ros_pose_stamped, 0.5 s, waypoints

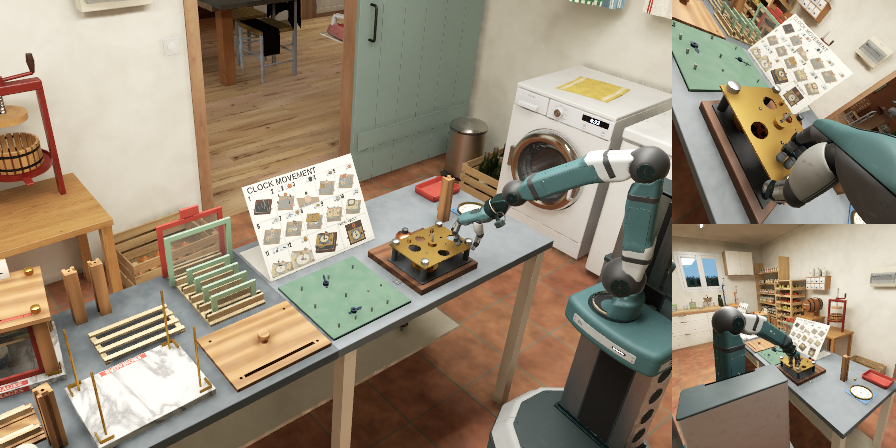R 283 -392 108, 0 0 -100, 47 -88 0, 31, tips 18 25 124, 21 70 125, 4 70 125. Base. Camera 1505 779 1186, -45 -72 -53, -86 52 3
pose: {position: {x: 0.2829, y: -0.3924, z: 0.1082}, orientation: {x: -0.970, y: -0.243, z: 0.002, w: 0.000}}
gripper: {position: 0.0305}
thumb: {thumb_x: 0.0180, thumb_y: 0.0248, thumb_z: 0.1245}
index: {index_x: 0.0210, index_y: 0.0701, index_z: 0.1253}
middle: {middle_x: 0.0040, middle_y: 0.0704, middle_z: 0.1254}
base: {forward: 0.0000, left: 0.0000, turn_left: 0.000}

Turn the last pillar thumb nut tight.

pose: {position: {x: 0.2321, y: -0.3994, z: 0.1085}, orientation: {x: -0.983, y: -0.186, z: 0.002, w: 0.000}}
gripper: {position: 0.0320}
thumb: {thumb_x: 0.0150, thumb_y: 0.0238, thumb_z: 0.1245}
index: {index_x: 0.0212, index_y: 0.0696, index_z: 0.1253}
middle: {middle_x: 0.0046, middle_y: 0.0684, middle_z: 0.1251}
base: {forward: 0.0001, left: 0.0000, turn_left: 0.001}
